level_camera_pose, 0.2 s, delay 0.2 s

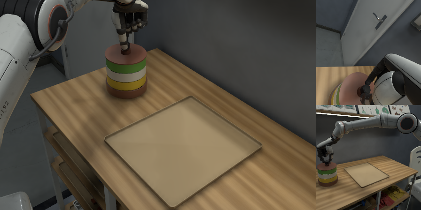R -97 564 1080, 3 100 0, 5 -1 100, 14, tips 20 40 177, 22 88 179, 8 63 108, -14 58 97, -31 57 87. Camera 1499, 2 61 79, 100 -3 0
R476641520503600500505499600014t500500500i500500500m500500500r500500500l500500500

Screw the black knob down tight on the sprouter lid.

R476641520503600500505499600015t486501500i514500500r500500499
